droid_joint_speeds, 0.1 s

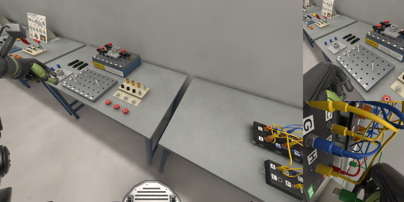R joints -46 20 54 114 -15 -50 -6, 78 -720 105, -45 -79 -42, 87 -50 0, 5, tips 18 32 107, 18 59 109, 7 45 62, -10 43 56, -22 42 50. L joints 38 50 6 122 48 -110 67, 463 364 339, 30 -36 -89, -76 -65 0, 11, tips 17 -29 106, 17 -66 107, 7 -44 74, -10 -40 66, -21 -39 59. Torso joints 451. Base. Head 0 48. Camera 98 0 618, 67 0 -74, 0 -100 0

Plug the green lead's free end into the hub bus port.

[0.09, -0.05, -0.06, -0.16, -0.13, 0.15, 0.04, 1.00, 0.000, 0.000, 0.000, 0.000, 0.000, 0.000, 0.000, 0.000, 0.000, 0.000, 0.000, 0.000, 0.000, 0.000, 0.000, 0.00, 0.00, 0.00, 0.00, 0.00, 0.00, 0.00, 0.88, 0.000, 0.000, 0.000, 0.000, 0.000, 0.000, 0.000, 0.000, 0.000, 0.000, 0.000, 0.000, 0.000, 0.000, 0.000, 0.000, 0.000, 0.000, 0.00, 0.00, 0.00]
